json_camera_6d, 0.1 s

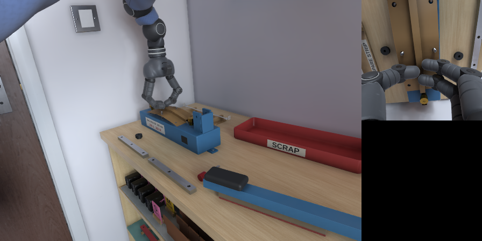R -64 -51 869, 9 93 36, -89 23 -39, 0, tips 0 -15 159, 15 9 161, -15 4 158. Camera 339, -10 -93 -35
{"arm": {"position": [-0.064, -0.051, 0.869], "rotation": [0.445, 0.284, -0.849, -0.891, 0.231, -0.390], "gripper": 0.000, "thumb": [0.000, -0.015, 0.159], "index": [0.015, 0.009, 0.161], "middle": [-0.015, 0.004, 0.158]}}

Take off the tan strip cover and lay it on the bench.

{"arm": {"position": [-0.064, -0.051, 0.868], "rotation": [0.445, 0.284, -0.849, -0.891, 0.232, -0.390], "gripper": 0.000, "thumb": [0.000, -0.010, 0.157], "index": [0.015, 0.002, 0.157], "middle": [-0.015, 0.004, 0.158]}}
